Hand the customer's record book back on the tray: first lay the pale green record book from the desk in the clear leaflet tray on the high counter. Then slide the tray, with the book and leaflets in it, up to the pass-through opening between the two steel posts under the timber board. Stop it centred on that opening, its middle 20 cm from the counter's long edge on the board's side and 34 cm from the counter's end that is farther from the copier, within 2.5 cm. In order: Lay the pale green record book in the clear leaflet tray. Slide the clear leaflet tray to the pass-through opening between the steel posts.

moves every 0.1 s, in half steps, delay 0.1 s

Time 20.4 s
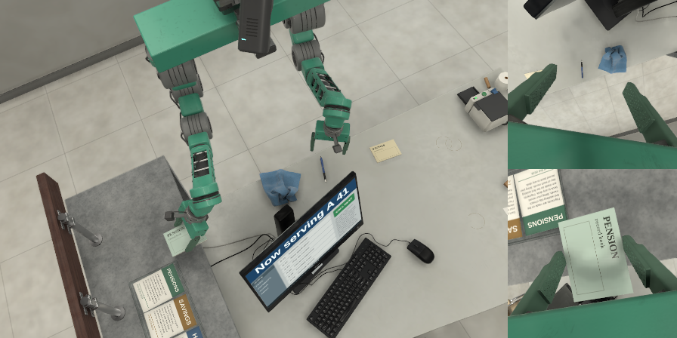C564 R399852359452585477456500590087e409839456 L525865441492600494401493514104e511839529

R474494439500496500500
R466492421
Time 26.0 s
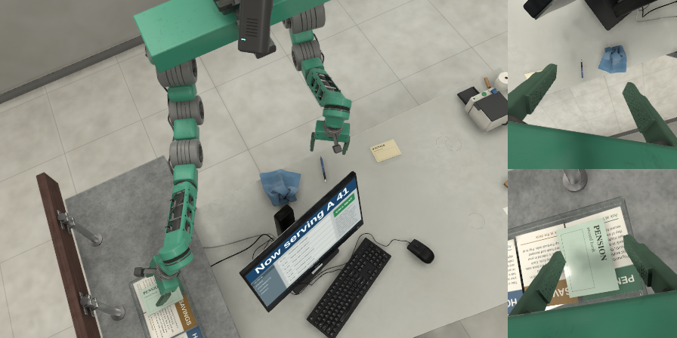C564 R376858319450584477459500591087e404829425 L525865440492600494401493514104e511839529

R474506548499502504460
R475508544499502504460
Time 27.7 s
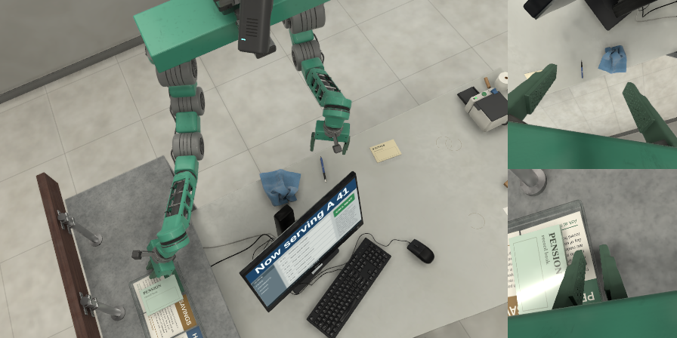C564 R369867333447582476459500591022e402841439 L525865441492600494401493514104e511839529

hold
hold
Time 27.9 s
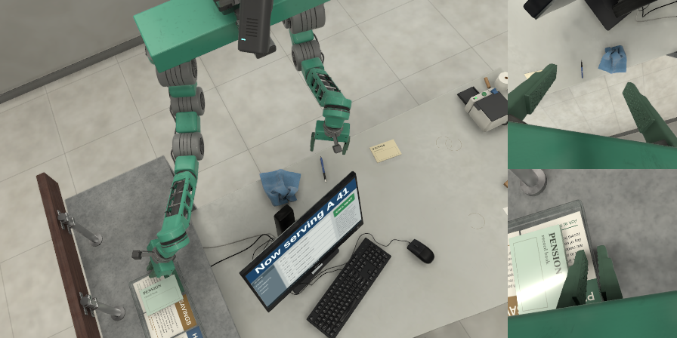C564 R369867333447582476459500591012e402841439 L525865441492600494401493514104e511839529

hold
hold
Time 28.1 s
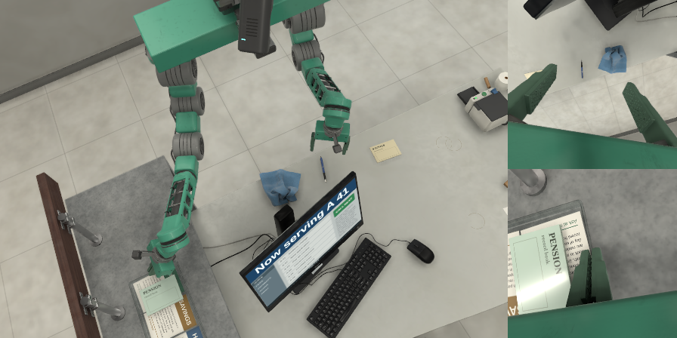C564 R369867333447582476459500591003e402841439 L525865441492600494401493514104e511839529

hold
hold
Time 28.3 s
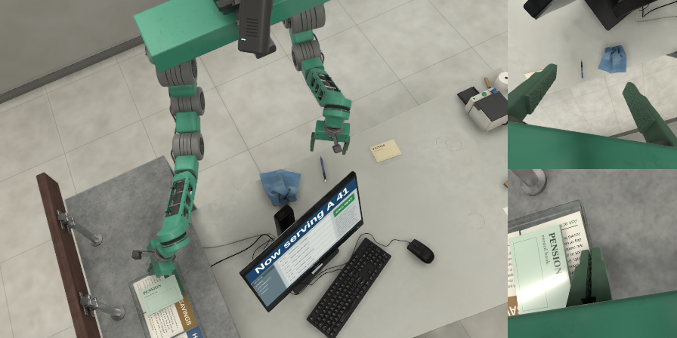C564 R369867333447582476459500591003e402841439 L525865441492600494401493514104e511839529

R494500511
R487500523
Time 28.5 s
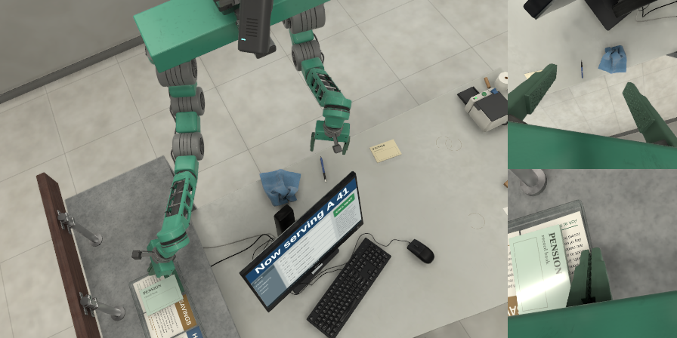C564 R369867333447582476459500591002e402841439 L525865441492600494401493514104e511839529

R477500538
R469500548
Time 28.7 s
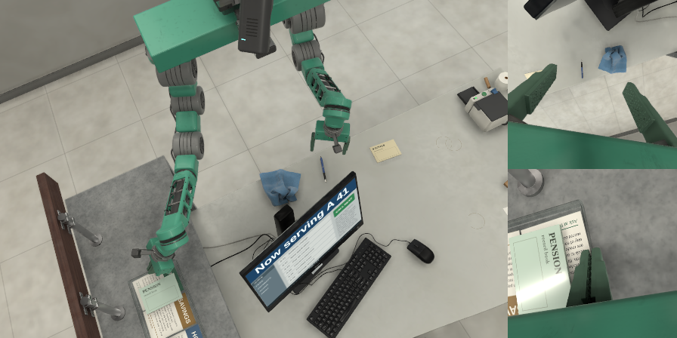C564 R368867335447582476459500591002e402842441 L525865440492600494401493514104e511839529

R462500561
R462500567
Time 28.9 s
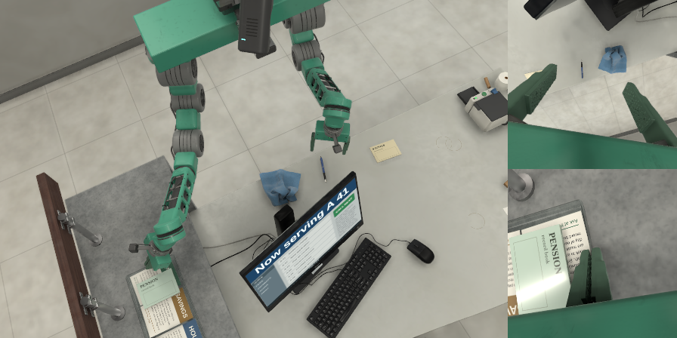C564 R365867340447581476459501591003e401844445 L525865440492600494401493514104e511839529

R459502570
R459500570
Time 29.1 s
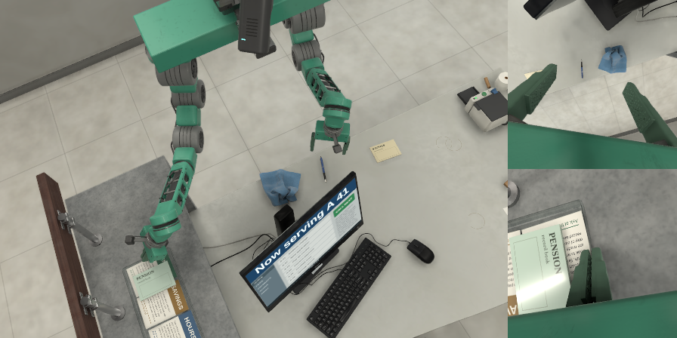C564 R361866346447582476459501591003e400847451 L525865440492600494401493514104e511839529

R457500569
R459500570
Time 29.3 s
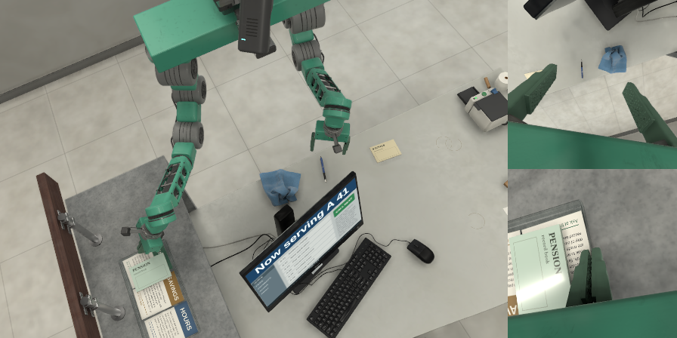C564 R357866354447582476459501591003e399849457 L525865440492600494401493514104e511839529

R459500570
R459500570
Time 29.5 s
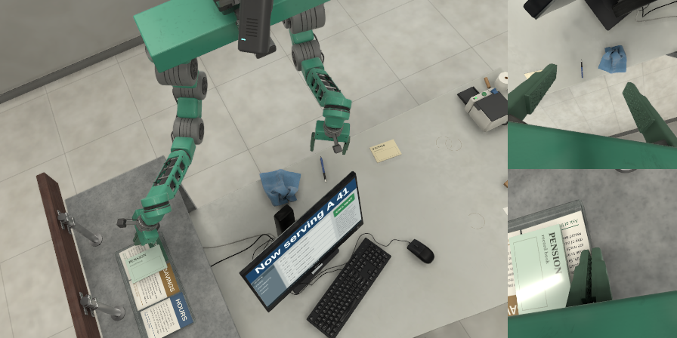C564 R353866361448582476459501591003e399851463 L525865441492600494401493514104e511839529

R459500570
R460500568e506504553
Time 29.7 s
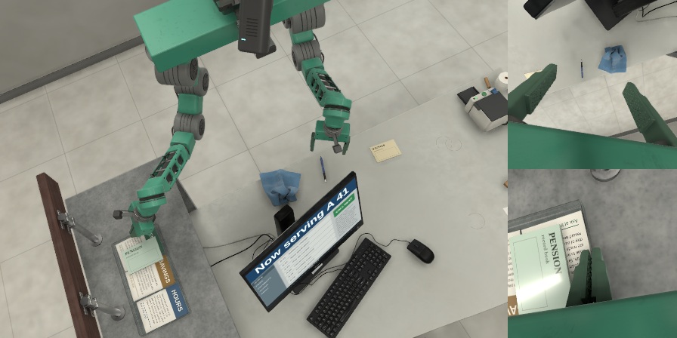C564 R348867368448582476459501591003e399852469 L525865440492600494401493514104e511839529

R464500561e508502546
R468500550e507502539
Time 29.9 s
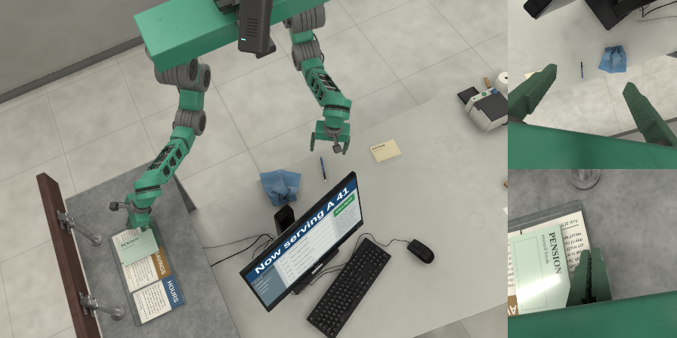C564 R344867375448582476459501591003e399853474 L525865441492600494401493514104e511839529

R478500537e507504528
R484500526e506502519
